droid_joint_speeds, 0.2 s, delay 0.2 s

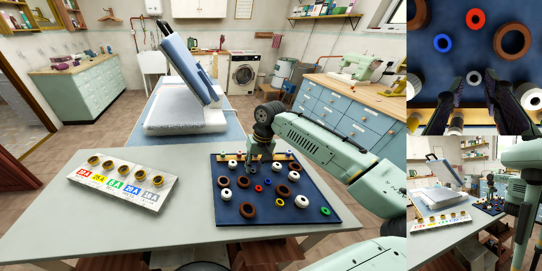R joints 82 101 -82 108 103 -94 28, 645 -208 40, 0 0 -100, 0 100 0, 32. Torso joints 580. Base. Camera 243 -1 504, 80 -1 -60, -1 -100 0

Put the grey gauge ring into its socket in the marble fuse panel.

[-0.02, 0.06, 0.10, -0.03, 0.09, -0.08, 0.01, 0.85, 0.000, 0.000, 0.000, 0.00]
